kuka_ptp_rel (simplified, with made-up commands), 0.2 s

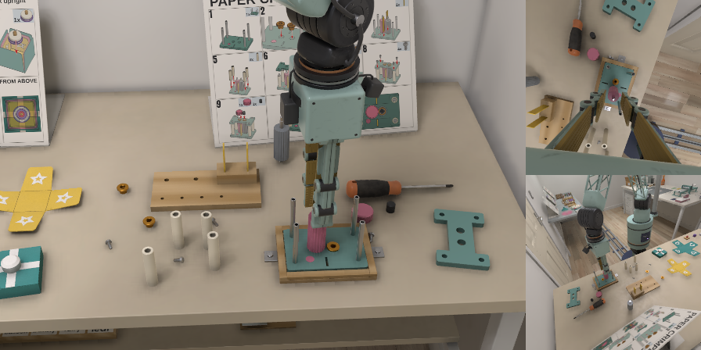R joints 52 38 97 0 45 30, 521 -634 118, 0 0 -100, -99 -13 0, 39. Torso joints 46. Base. Camera -322 -510 869, 77 -3 -63, -5 -100 0

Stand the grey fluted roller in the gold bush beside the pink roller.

PTP_REL {A1 -0.75, A2 -1.33, A3 -1.95, A4 -0.02, A5 3.15, A6 0.76}
GRIP(42.5)
